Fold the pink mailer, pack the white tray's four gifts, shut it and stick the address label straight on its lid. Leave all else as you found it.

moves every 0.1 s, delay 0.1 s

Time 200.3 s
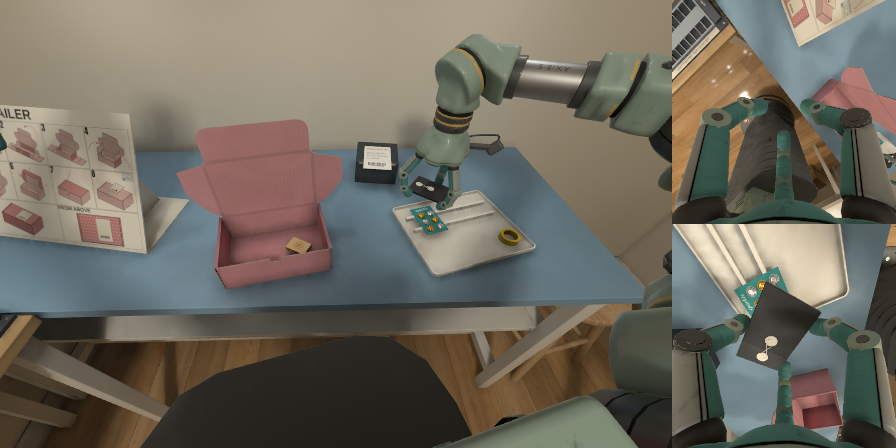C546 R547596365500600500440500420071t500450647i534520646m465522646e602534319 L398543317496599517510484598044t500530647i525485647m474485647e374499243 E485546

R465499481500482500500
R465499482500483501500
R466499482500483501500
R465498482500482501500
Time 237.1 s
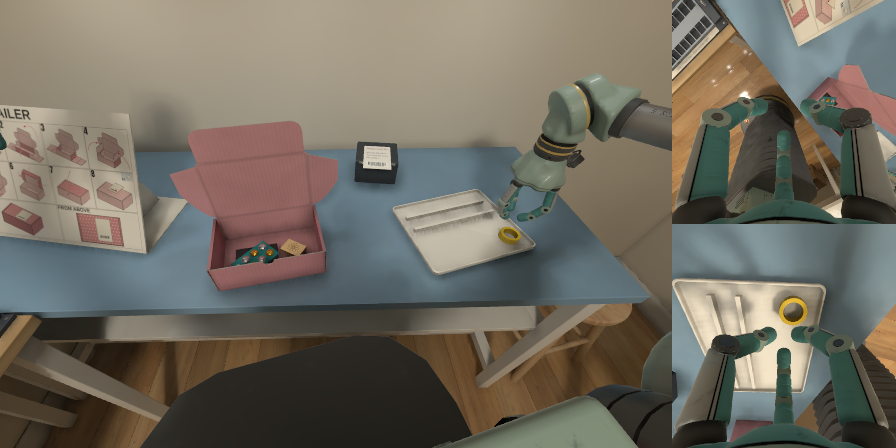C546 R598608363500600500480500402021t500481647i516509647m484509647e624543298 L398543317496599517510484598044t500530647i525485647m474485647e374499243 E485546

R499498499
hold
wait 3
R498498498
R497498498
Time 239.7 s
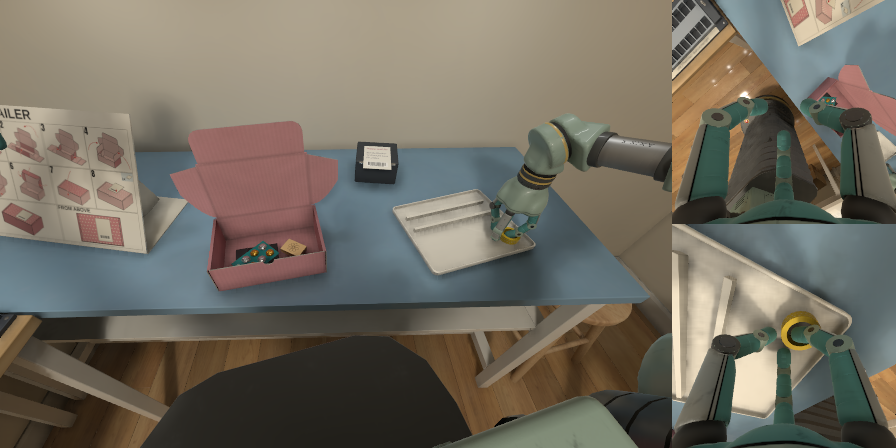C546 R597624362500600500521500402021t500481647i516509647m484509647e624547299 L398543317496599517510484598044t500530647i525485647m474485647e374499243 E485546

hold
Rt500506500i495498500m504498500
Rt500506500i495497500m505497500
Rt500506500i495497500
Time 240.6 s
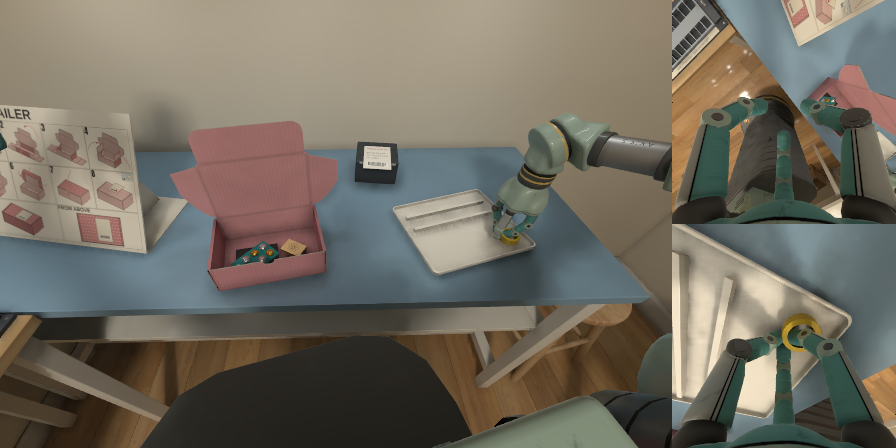C546 R597624362500600500521500402004t500491647i510506648m491505647e624547299 L398543317496599517510484598044t500530647i525485647m474485647e374499243 E485546

Rm510496495
Ri488491492m509497495
Rt500508496m509498496
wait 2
R499495499
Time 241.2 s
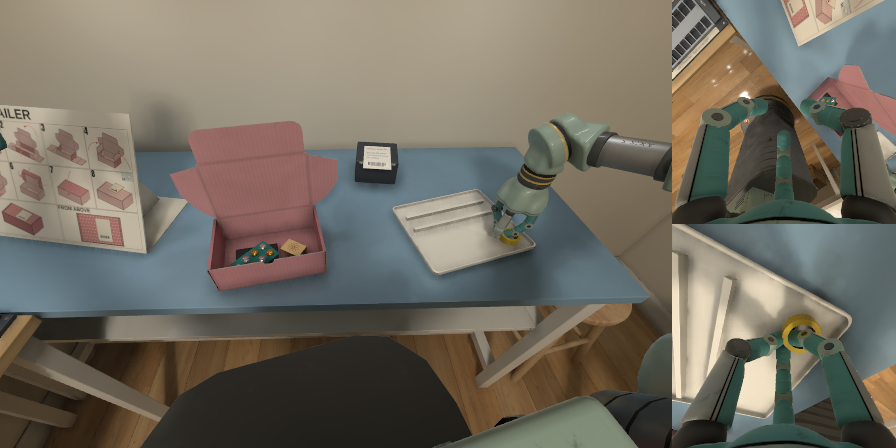C546 R597624362500600500521500402002t500492646i509506647m492504645e624547299 L398543317496599517510484598044t500530647i525485647m474485647e374499243 E485546

R499490499
R499483499
R500475499i489490492
R500466498
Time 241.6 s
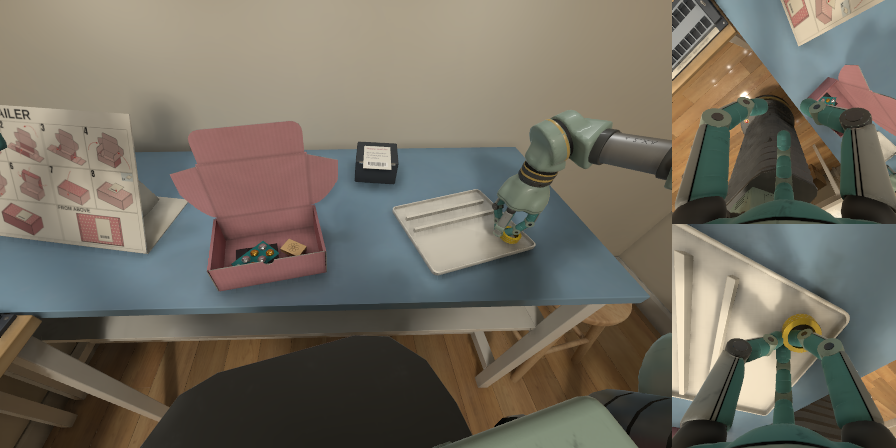C546 R597621362500600500521500402002t500492646i509506647m492504645e624546299 L398543317496599517510484598044t500530647i525485647m474485647e374499243 E485546

R500466498
R499476498
Ri489490492m509499496
R499497499
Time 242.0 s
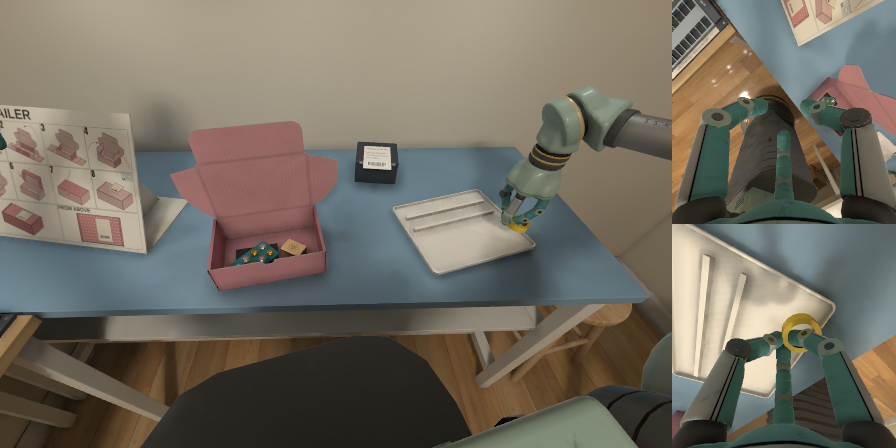C546 R597612362500600500521500402002t500492646i509506647m492504645e625544298 L398543317496599517510484598044t500530647i525485647m474485647e374499243 E485546

hold
hold
R490491497
R480483495
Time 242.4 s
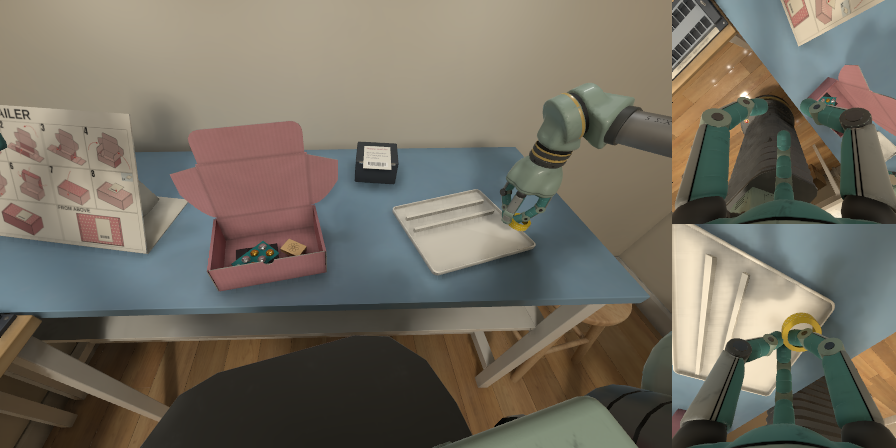C546 R597611362500600500521500402002t500492646i510506647m493504645e625543298 L398543317496599517510484598044t500530647i525485647m474485647e374499243 E485546

R471475494i488489492m508500497
R469474494
R468476493
R467479492
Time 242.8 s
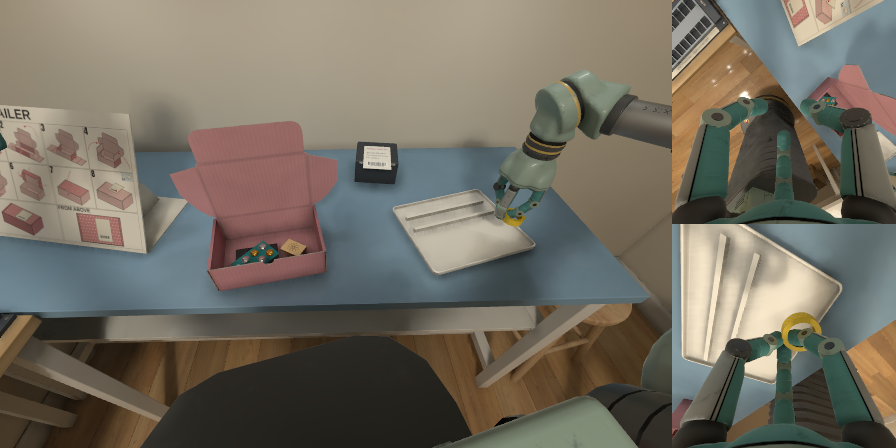C546 R590605361500600500521500402002t500493646i510506647m493504646e623541299 L398543317496599517510484598044t500530647i525485647m474485647e374499243 E485546

R466481492e488486512
R465482493
R464485492
R463488492
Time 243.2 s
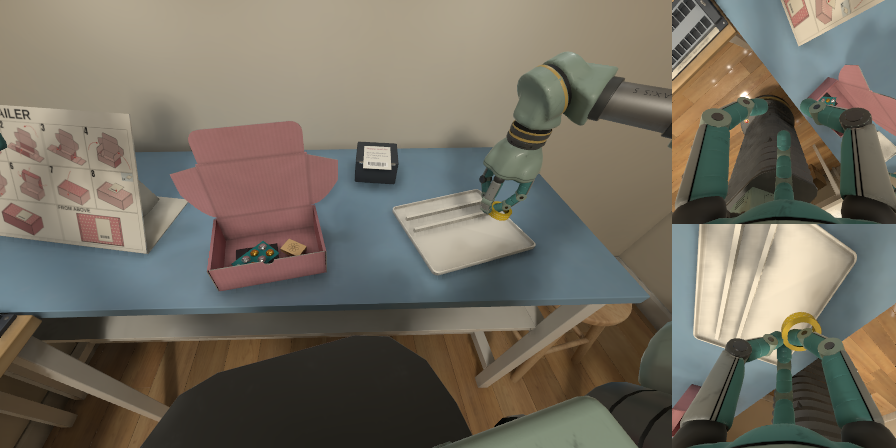C546 R579599359500600500521500402002t500493646i510506647m493504646e620537302 L398543317496599517510484598044t500530647i525485647m474485647e374499243 E485546

R463491492
R463493492t501508496i487489491m507500497
R462494492
R462497491
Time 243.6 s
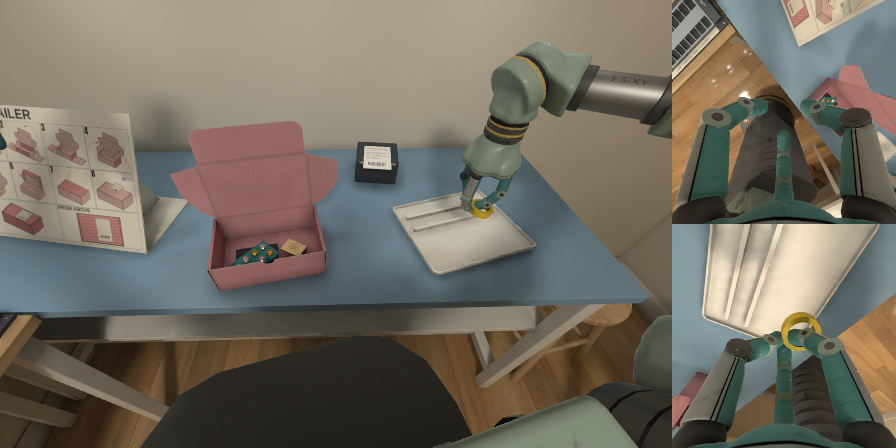C546 R566596357500600500521500402002t500493646i510506647m493504646e616534307 L398543317496599517510484598044t500530647i525485647m474485647e374499243 E485546

R461498491
R461498492
R461498492
R462499492t501508496m506500498
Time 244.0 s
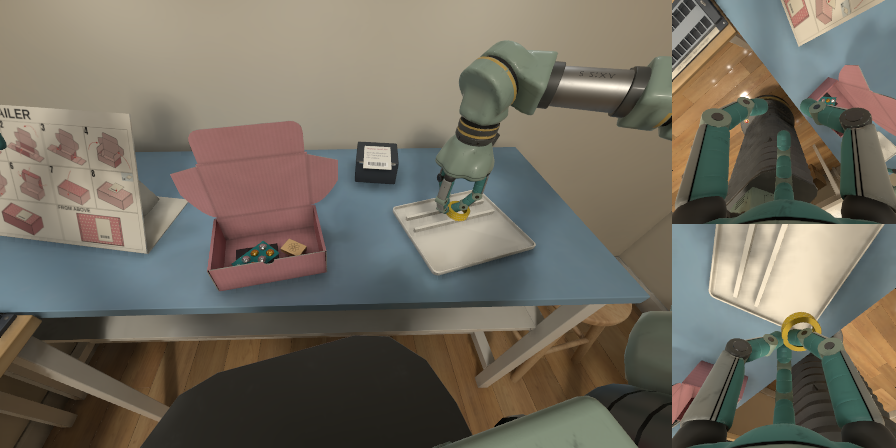C546 R553595355500600500521500402002t500493646i510506647m493504646e610532313 L398543317496599517510484598044t500530647i525485647m474485647e374499243 E485546

R462499492e475493518
R462499491
R462498492
R462498492
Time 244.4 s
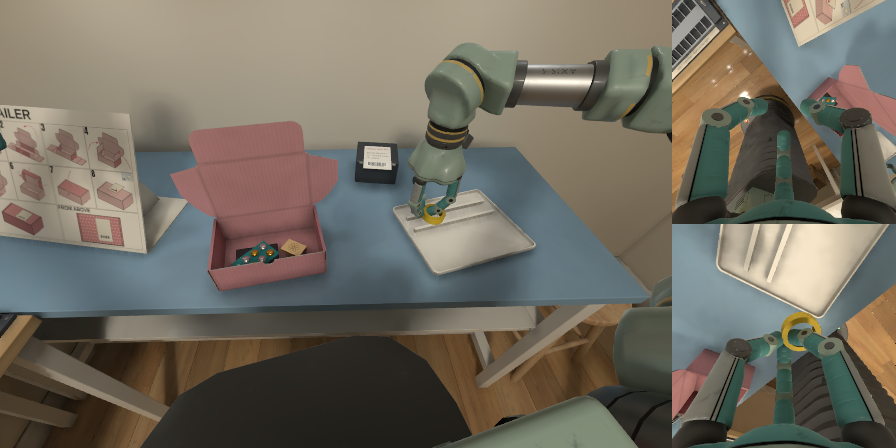C546 R541595352501600500521500402002t500493646i510506647m493504646e602530318 L398543317496599517510484598044t500530647i525485647m474485647e374499243 E485546

R462499492t501508496
R462499492t501508496
R462499492t501508496
R462498492
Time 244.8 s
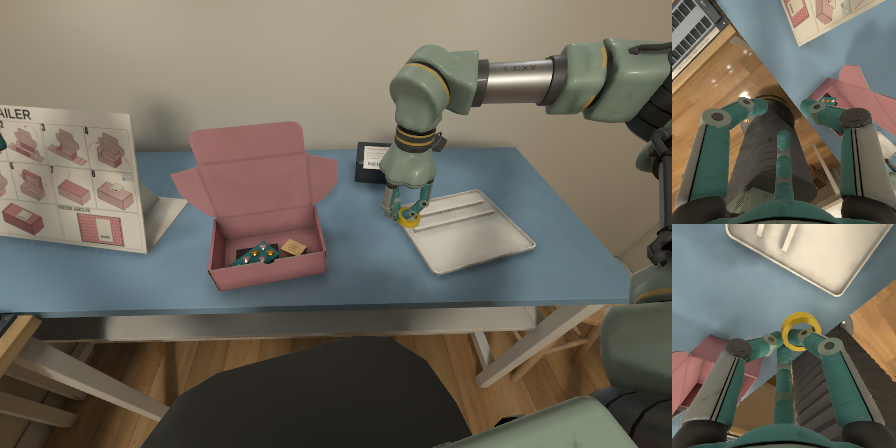C546 R528595350501600500521500402002t500493646i510506647m493504646e593529324 L398543317496599517510484598044t500530647i525485647m474485647e374499243 E485546

R462499492
R463499492
R463499493
R462499494
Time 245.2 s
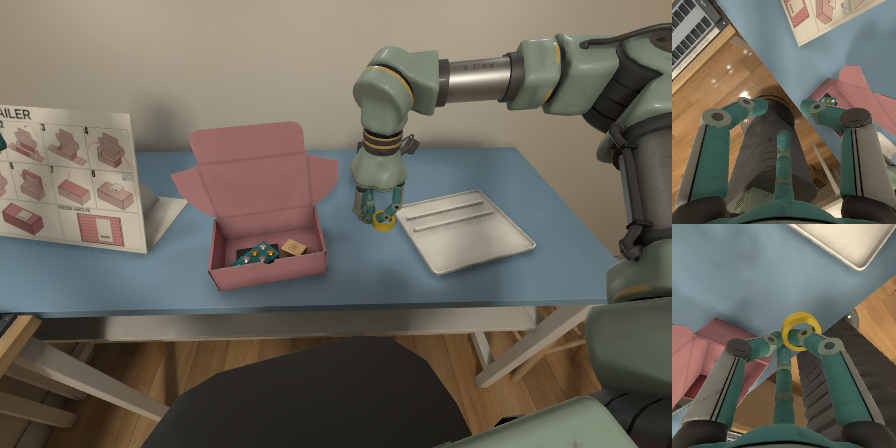C546 R515595348500600500521500402002t500493646i510506647m493504646e582528329 L398543317496599517510484598044t500530647i525485647m474485647e374499243 E485546

R462499495
R462498496
R462499496
R462499496
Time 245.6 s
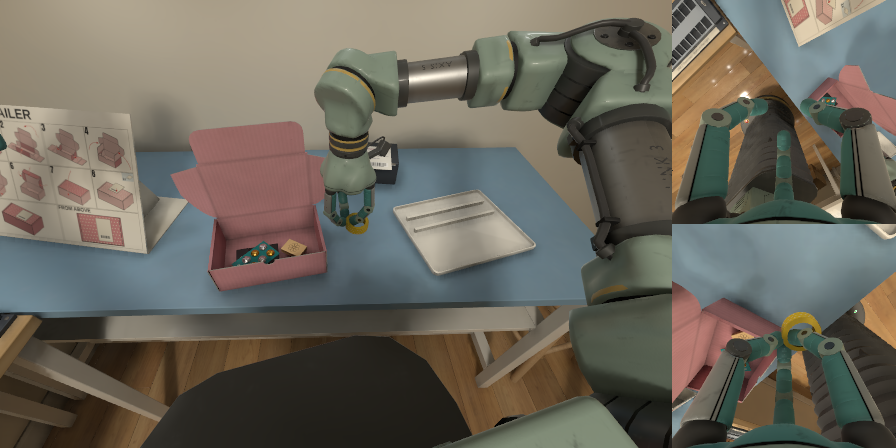C546 R502595347500600500521500402002t500493646i510506647m493504646e570528333 L398543317496599517510484598044t500530647i525485647m474485647e374499243 E485546

R462499497
R462499497
R462500497
R462501497
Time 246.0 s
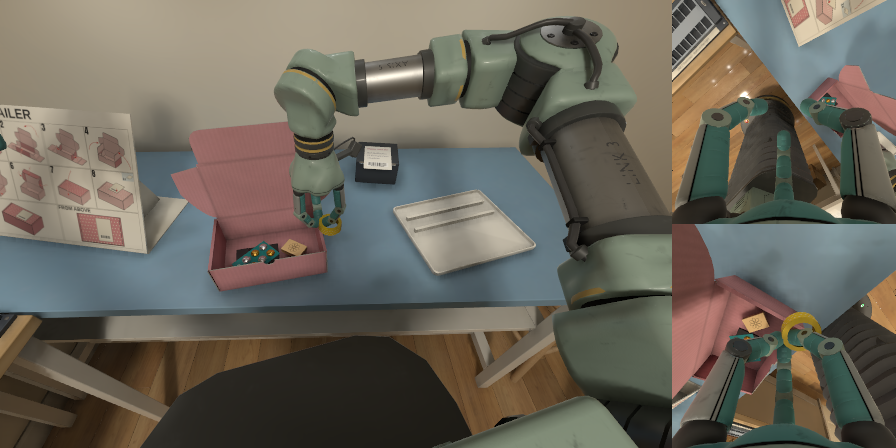C546 R489595346501600500521500402002t500493646i510506647m493504646e558528335 L398543317496599517510484598044t500530647i525485647m474485647e374499243 E485546

R462501497
R463501497
R463502497
R464504497
